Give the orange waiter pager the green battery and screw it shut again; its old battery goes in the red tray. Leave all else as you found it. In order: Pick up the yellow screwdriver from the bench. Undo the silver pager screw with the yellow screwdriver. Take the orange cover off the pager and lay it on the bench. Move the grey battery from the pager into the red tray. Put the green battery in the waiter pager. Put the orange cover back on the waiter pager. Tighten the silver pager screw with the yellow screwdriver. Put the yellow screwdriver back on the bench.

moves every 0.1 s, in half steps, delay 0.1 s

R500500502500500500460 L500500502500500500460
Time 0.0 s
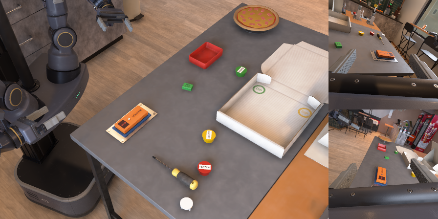C547 R407707445567507574570459441110e325660450 L446718569540507409415467460110e379651605

R501508496501506506460 L502502486502500500460
R504522487503514519460 L510508465506498501460
R510542473503526533500 L519516434510496502500
R514560464505536545460 L527522407514494502460
R515568460506544552473 L535526388516492503460
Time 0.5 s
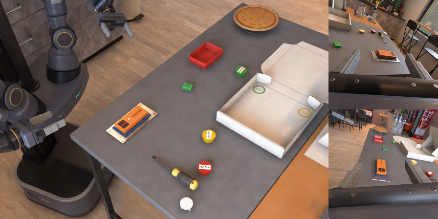C547 R408714441574517565567472432080e325659452 L449720559542512410415469457086e377651605

R513572458505546554500 L538530379518492503460
R510562463505538545500 L538530379518492503464
R507548471504530537500 L537530374518492503500
R503528482502518523500 L534528382518492503500
L533528388518492503500
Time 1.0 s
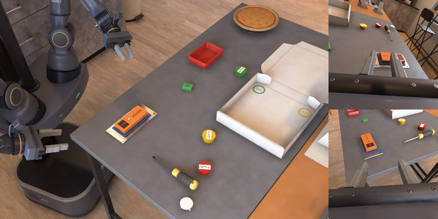C547 R411730431579546541546500411060e327656458 L460728525548527416420475446028e394654610

R500502500500502502500 L526524401516494503500
R500498502 L519520422512496502500
L515514444508496501500
L514510454506496501500
L513512456508496501500e519496444
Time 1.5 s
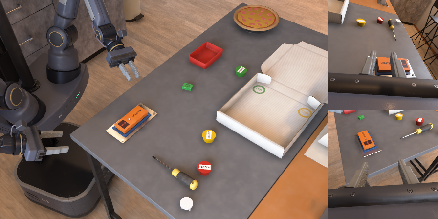C547 R411730431579547540545500411060e327656458 L465733506550536421422479441028e411657603

R498498502 L514512454508498501500e502488423
L512510449508498501500e489484409
L515510446508496501500e484486402
L515510446508496499500e481492404
L517512444508496499500e481498408
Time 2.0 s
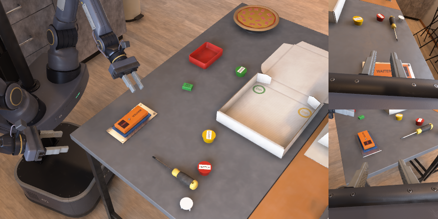C547 R411730431579547540545500411060e327656458 L470736493552543426424482437028e410654581

L523518423512496502500e477508383
L531522400514494502500e472520360
L534526382518492503500e470536351
L534528380518492503500e478548365
L534528380518492503500e495560382
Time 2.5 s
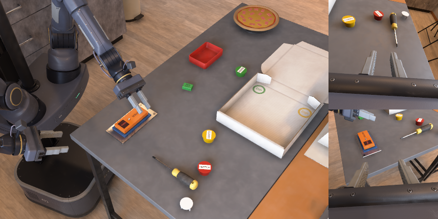C547 R411730431579547540545500411060e327656458 L476742470554552434428488432028e405658554

L536528380518492501500e520566402
L536528382518492503500e549574425
L536526392516492503500e568580444
L529522411512494502500e564578458
L523514437508496501500e550566470
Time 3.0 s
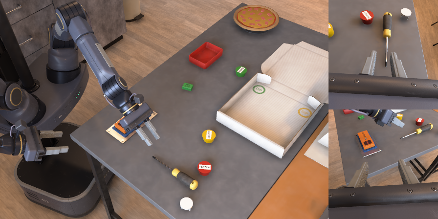C547 R411730431579547540545500411060e327656458 L486750438557563447433499426028e415679529

L511506467504498501500e531540485
L505500493e513516496
hold
hold
hold
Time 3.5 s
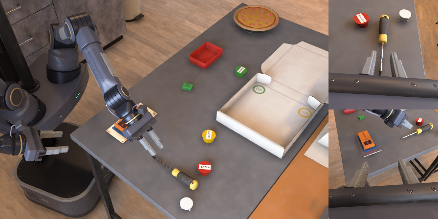C547 R411730431579547540545500411060e327656459 L488750433557564449433500426028e418684527

L500498502
R499498504
R499498506
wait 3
L507516497
L515536492
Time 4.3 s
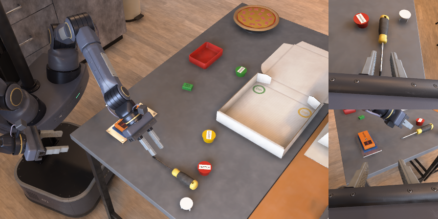C547 R411730431579547540545500411060e327656459 L488751433557564449433500426028e419685527

L522550487
L525546484
L525538482
L526534480
L523528482
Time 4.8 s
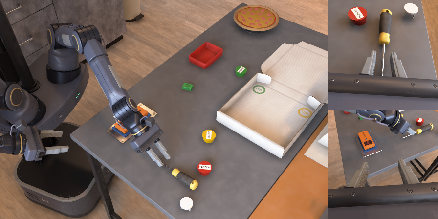C547 R411730431579547540545500411060e327656459 L495763428557564449433500426028e425698522

L519522483
L511510492
hold
L500498502
L498498502500500500472
hold
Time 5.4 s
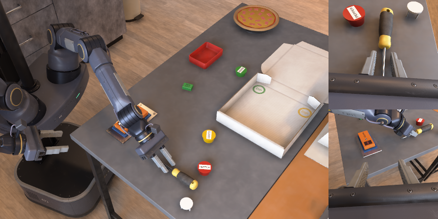C547 R411730431579547540545500411060e327656459 L497766426557564449433500426028e427704520

hold
hold
hold
hold
hold
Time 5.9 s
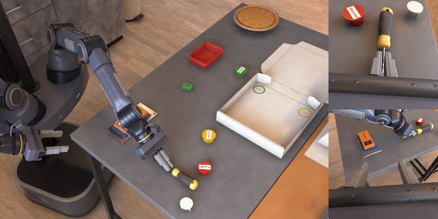C547 R411730431579547540545500411060e327656459 L497766426557564449433500426005e427704520

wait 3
L499496504
L499494504
hold
L498496502498500500500
hold
R499496504498498500500 L498494502
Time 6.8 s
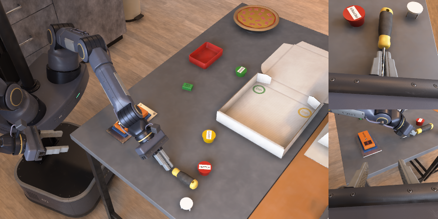C547 R411730431579547540545500411060e327656459 L497766426557564449433500426005e427704521

R510492514493494495500 L499474504
R522488528486486490500 L499450506500502500500
R539482545475476482500 L496426522496510499500
R549476557465468476500 L493418541492522501500
R558474566460464473500 L488430571486540500500
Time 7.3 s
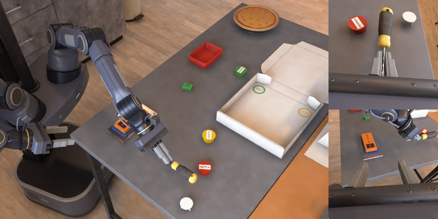C547 R419727439577545545558480421060e328656459 L497753429553563443428498431005e429693529

R560474567460462471500 L483450590482552501500e591444663
R553476559466466474500 L480466594480554501500e603492675
R546478552469470477500 L480470584480550499500e604540671
R541482547471472479500 L479474578482546499500e595582660
R543480548469472479500 L480472582482548499500e583610651
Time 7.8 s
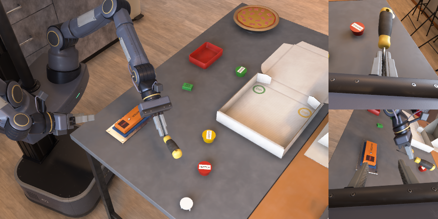C547 R432721453572543554569446452060e329658454 L492744451523552418406491468005e452693570

R546480552469472479500e510518461 L481472588482550499500e564628638
R549478557467470476500 L480470596478552498500
R555476560462464473500 L476468610476560500500e528656602
R558476564460460471500 L474466619474564500500e515662567
R560476567458460471500 L477466628474566500500e504638535
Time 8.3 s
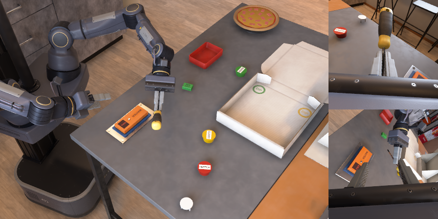C547 R446716468565546560562422493060e334663444 L486737476481536409402491517005e462727598

R560476567458460471500 L477468628476566500500e499600508
R556476564460462471500 L476470622478562500500e497566491
R550480555466468474500 L477476606480554499500e502544478
R538484541475476480500 L483482580484542499500e502522478
R522490524484486487500 L488490551490528500500e503508480
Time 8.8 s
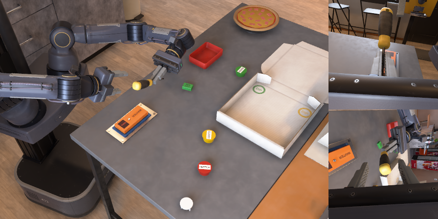C547 R460711483557552563538415536060e349668438 L482730504440522423421500562005e462743598

R509494510493494495500 L492494523
R499496504 L495498507
hold
hold
hold
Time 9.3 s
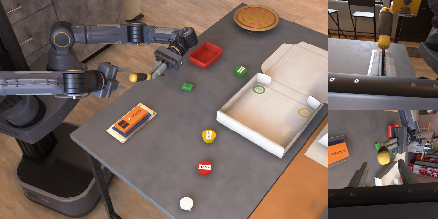C547 R461710484556553563535415540060e351668438 L481729507435520426425500566005e462743598

hold
R496498497 L498500498
hold
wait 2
R512512516
R527526533
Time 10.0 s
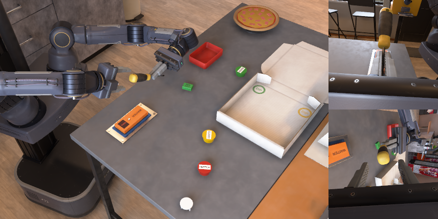C547 R461710484557553563535415540060e352668438 L481730506435520426425500566005e462743597

R541540549
R546544554
R541540549
R529528535
R513514520 L496498501
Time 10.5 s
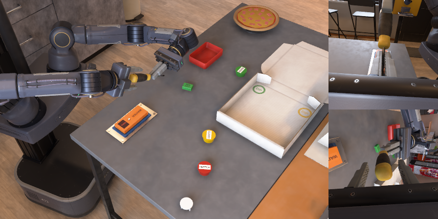C547 R472720496556553563535415540060e366673438 L481730506435520426425500566005e462743597

hold
hold
R498498498500500500460 L498498500
R498498500500498500460
R498498500500498500460
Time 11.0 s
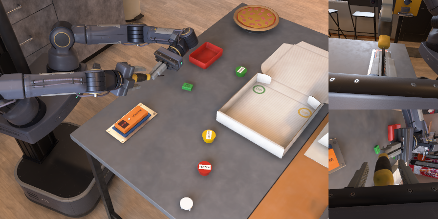C547 R473722497556553563535415540060e367673438 L481730506435520426425500566005e462743597

R498498502500500500460
R498498500500500500460
hold
hold
hold
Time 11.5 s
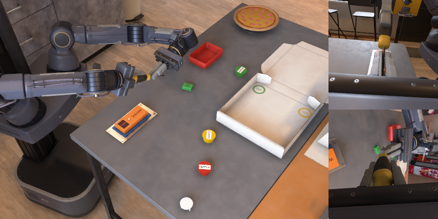C547 R473722497556553564535415540029e367673438 L481730506435520426425500566005e462743597

hold
hold
L498498500500502500535
hold
L498498502500500500500
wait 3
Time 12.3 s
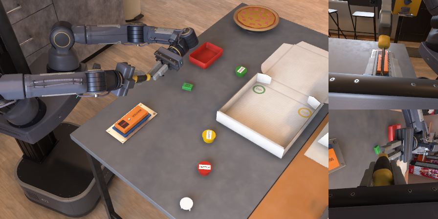C547 R473722497556553564535415540029e367673438 L481730506435520426425500566034e462743597

hold
hold
R494496497496500501500 L500498502
R491492490489500508500 L503496507
R486486484479500517500 L503500507502500498532
R482482477471500526500 L501508504505500495500
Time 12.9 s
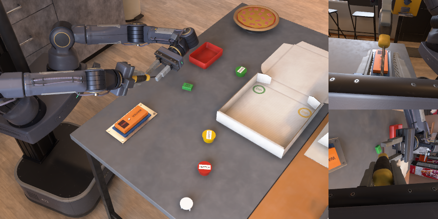C547 R472721496553559561538419544029e366670442 L482729507435520427425500566040e462742597

R480482472467502529500 L493518495510500491500
R483484471465502531500 L486524488512500490500
R484490475465500531500 L481526481514500488500
R485494477464500533500 L481528481514500488500
R487498480465500531500 L479528480514500488500
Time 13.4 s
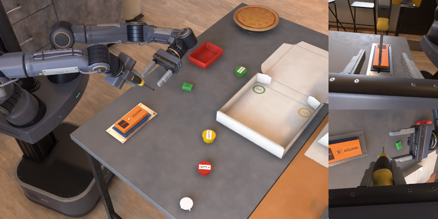C547 R468718489534586539557448564029e372664453 L479735504437532429425500566072e462740597

R489504482465500531500 L481528481512500488500
R491508482465500531500 L479528480514500486500
R492512485465500531500 L481530481514500486500
R492514487469500527500 L481528481514500488500
R493514491476500520500 L481528481512500488500
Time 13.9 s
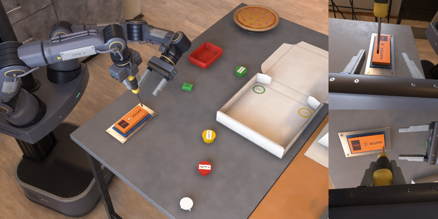C547 R466720484508599509566488574029e385667464 L475743499442547434425500566072e463738596

R495510493484500512500 L481524483512500488500
R496502497493500505500 L484518487510500491500
L489512492507500495500
hold
hold
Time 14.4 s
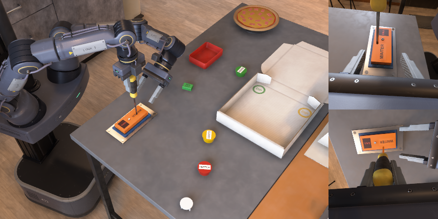C547 R466721483500600500566500575029e389668467 L472748496445557438425500566072e463737595

hold
R487500496500510500500
R473500490500522500500
R464498486500530500500 L498498500
R462500486502532500500
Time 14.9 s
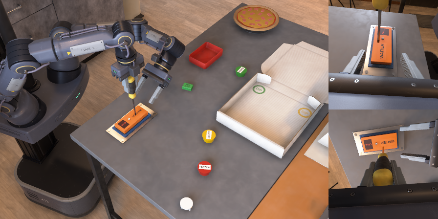C547 R463722482500600500573500568029e384666466 L472748496445557438425500566072e463737595

R472506487502522500500
R485510493500512500500
R494510499
R496510501
R498510500e506508491
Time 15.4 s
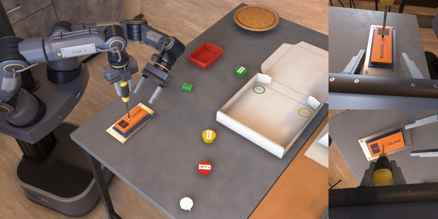C547 R458724480500600500582500557029e381664464 L472748496445557438425500566072e463737595

R498510500500496500500
R498510500500482500500
R498510500500464500500
R498510500500444500500
R500510500500430500500
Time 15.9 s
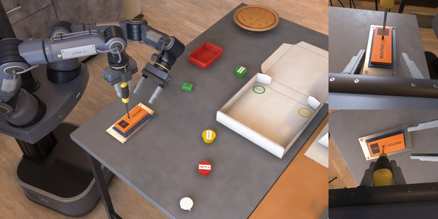C547 R458724480500600500571500570029e381665462 L472748496445557438425500566072e463737595

R498510500500418500500
R498510500500404500500
R498510500500392500500
R498510500500386502500
R498510500500380502500
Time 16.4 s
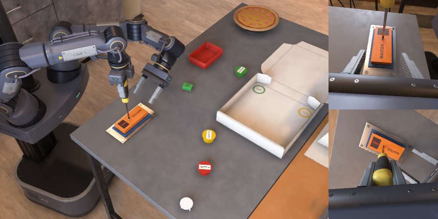C547 R458724480500600500500500600029e382667459 L472748496445557438425500566072e463737595

R498510500500378502500e512522474
R498510500500378500500
R498510498502380500500
R498510498502378500500
R498510500500380500500
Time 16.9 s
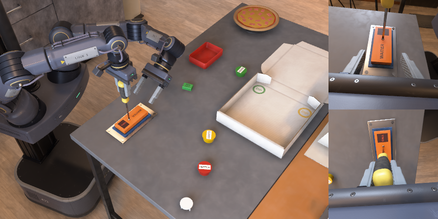C547 R458724480500600500413500549029e384671454 L472748496445557438425500566072e463737595

R498510500500380500500
R498510500500380500500e512524478
R498510500500378500500e514528476
R498510500500382500500
R498510500500394500500
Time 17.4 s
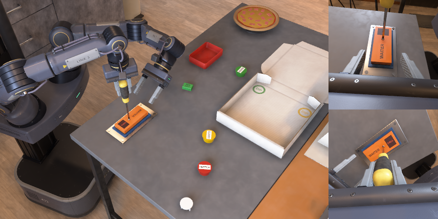C547 R458724480501600499414500448029e386676449 L472748496445557438425500566072e463737595

R498510498500416500500
R498510500500450500500
hold
R498510500500494500500
hold
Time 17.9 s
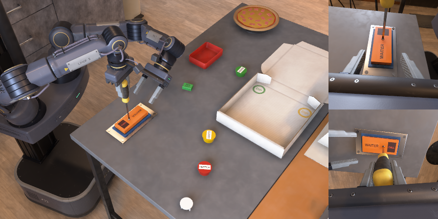C547 R458724480501600500449500414029e387678448 L472748496445557438425500566072e463737595

hold
R500500500500510500500
R500492500500526500500
R500490500500564500500
R498488500500600500500
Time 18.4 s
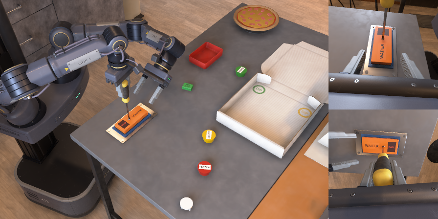C547 R458724480500600500439500421029e387676450 L472748496445557438425500566072e463737595

R498494500500618500500e496486513
R498496502500622500500
R498500500500624500500
R498498502500624500500
R496498499500624500500
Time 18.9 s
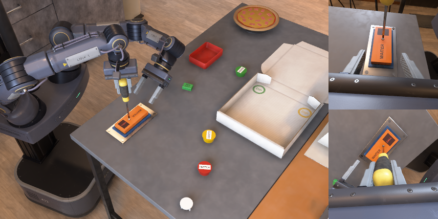C547 R458723480500600500401500513029e385672454 L472748496445557438425500566072e463737595

R498498500500626500500e495488515
R498498500500624500500
R498498502500626500500
R498498502500624500500
R498498500500624500500
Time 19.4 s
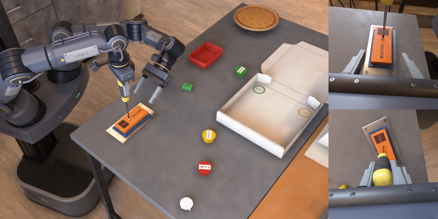C547 R458723480500600500468500595029e383668459 L472748496445557438425500566072e463736595

R498498500500624500500e496492513
R498498500500622498500
R498500500500626498500
R496498499500624500500
R496498499500622500500
